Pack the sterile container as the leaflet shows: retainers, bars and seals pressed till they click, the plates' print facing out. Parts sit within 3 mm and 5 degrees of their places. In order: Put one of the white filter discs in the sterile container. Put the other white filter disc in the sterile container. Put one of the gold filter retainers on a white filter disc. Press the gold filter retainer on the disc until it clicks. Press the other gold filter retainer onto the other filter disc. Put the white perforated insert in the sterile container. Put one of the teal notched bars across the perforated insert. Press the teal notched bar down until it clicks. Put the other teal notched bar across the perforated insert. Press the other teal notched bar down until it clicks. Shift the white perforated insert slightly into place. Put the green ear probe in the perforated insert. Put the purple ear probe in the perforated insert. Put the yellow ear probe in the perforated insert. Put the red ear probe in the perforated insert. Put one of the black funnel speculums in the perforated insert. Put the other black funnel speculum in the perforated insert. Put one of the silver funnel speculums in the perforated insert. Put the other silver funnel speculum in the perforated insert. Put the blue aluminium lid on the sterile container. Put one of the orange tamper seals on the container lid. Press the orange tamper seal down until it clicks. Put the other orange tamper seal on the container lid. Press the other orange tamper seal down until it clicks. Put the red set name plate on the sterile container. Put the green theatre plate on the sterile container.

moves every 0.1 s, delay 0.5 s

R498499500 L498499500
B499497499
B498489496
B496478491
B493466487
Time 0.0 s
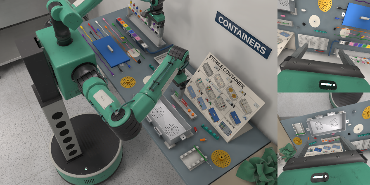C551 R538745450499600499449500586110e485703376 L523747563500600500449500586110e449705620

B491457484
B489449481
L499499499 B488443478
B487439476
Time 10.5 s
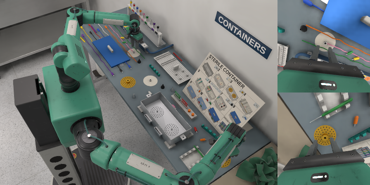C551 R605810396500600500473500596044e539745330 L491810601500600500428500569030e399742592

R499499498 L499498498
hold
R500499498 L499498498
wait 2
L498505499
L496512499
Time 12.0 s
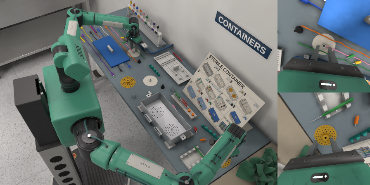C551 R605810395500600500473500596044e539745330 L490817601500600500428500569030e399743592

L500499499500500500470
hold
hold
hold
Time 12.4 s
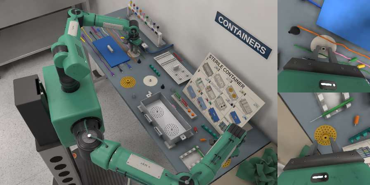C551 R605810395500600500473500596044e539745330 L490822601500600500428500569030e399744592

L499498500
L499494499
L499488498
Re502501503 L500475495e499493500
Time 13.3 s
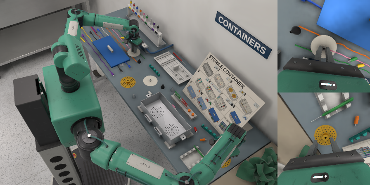C551 R605810395500600500473500596044e539745330 L490820601500600500428500569014e399744592

L514490448
L514494447
L514497447e529495500
L514499447e532494499
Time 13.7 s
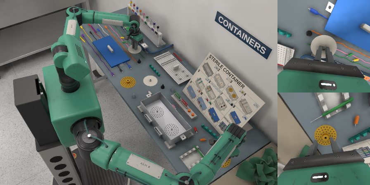C551 R605810395500600500473500596044e539745330 L492807594500600500428500569014e399740592

L514499447e536493497
L514499447
L514499447
L514499447
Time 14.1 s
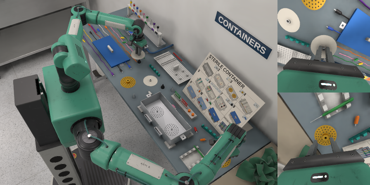C551 R605810395500600500473500596044e539745330 L498800570500600500428500569014e408739592

L514499447
L514499447
L514499447e548495482
L514499447
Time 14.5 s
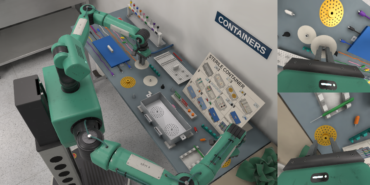C551 R605810395500600500473500596044e539746330 L505800547500600500428500569014e423736591

L514499447
L514500448
L513500448
L513499448e544498467
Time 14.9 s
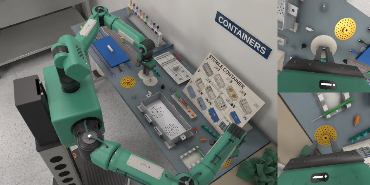C551 R605810395500600500473500596044e539745330 L511800524500600500428500569014e442735586

L514500448e543496463
L513501449e540501462
L511503457e532504467
L508505467
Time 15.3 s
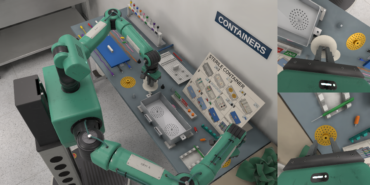C551 R605810395500600500473500596044e539745330 L517800501500600500428500569014e462734576

L503504483
L500501495
hold
hold
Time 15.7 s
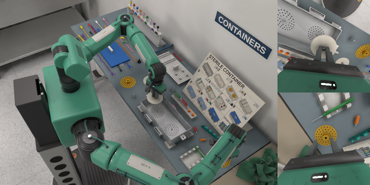C551 R605810395500600500473500596044e539745330 L523801479499600500428500569014e480733561

hold
hold
L498499502
hold
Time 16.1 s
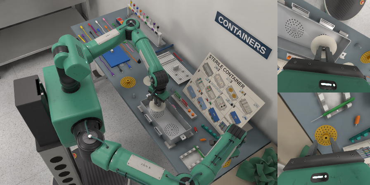C551 R605810395500600500473500596044e539745330 L525802469500600500428500569014e486734554

hold
hold
L500507501
L501515501
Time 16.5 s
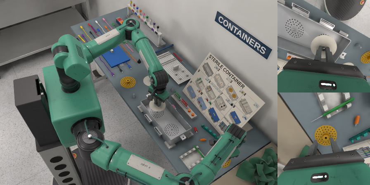C551 R605810395500600500473500596044e539745330 L525802469500600499428500569014e486734554

L501521501
L501523501
L500525501
L499523501
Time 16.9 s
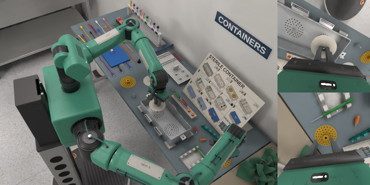C551 R605810395500600500473500596044e539745330 L525802470500600499428500569014e486734554

L498519501
L499515501
L499510500
L499505500
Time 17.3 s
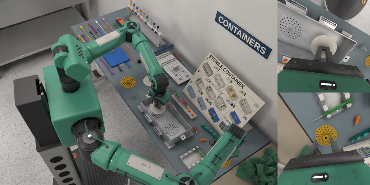C551 R605810395500600500473500596044e539745330 L526811470500600500428500569014e487739553

hold
hold
L499500500501500500512
hold
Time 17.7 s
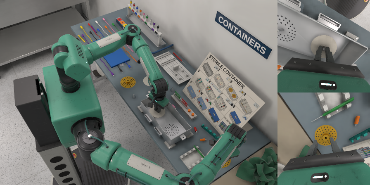C551 R605810395500600500473500596044e539745330 L526819470500600500428500569014e487744553

hold
hold
L498498501
L498493501
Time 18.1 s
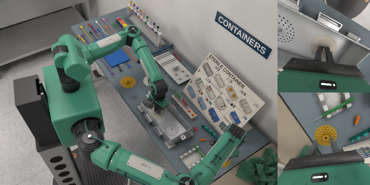C551 R605810395500600500473500596044e539745330 L526821470500600499428500569014e487745553

L499487501
L499475503
L497464508
L495461520e485476517
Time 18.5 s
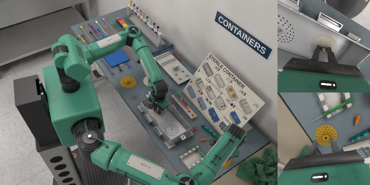C551 R605810395500600500473500596044e539745330 L526821470500600500428499569026e488745552

L494464531499500500504
L493472540
L492481546
L492489549
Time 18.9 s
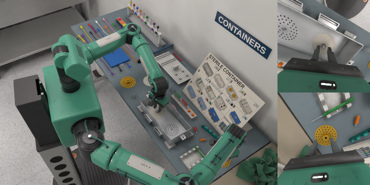C551 R605810395500600500473500596044e539745330 L526815471500600500428500569026e487742553

L491493550
L491497550
L491500551e464501523
L492504550e466503520
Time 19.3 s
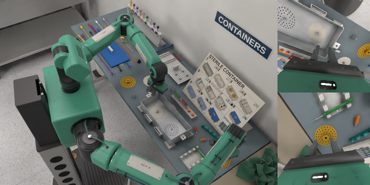C551 R605810395500600500473500596044e539745330 L524800485500600499428500569030e478733563

L492507549e466504518
L492514547501499500500
L493520543
L495524529
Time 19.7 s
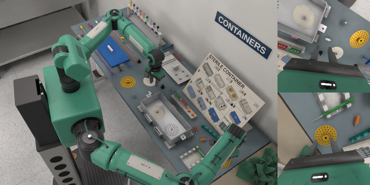C551 R605810395500600500473500596044e539745330 L521798506500600499428500569030e462733576

L497525515
L499515505
L500504501
hold
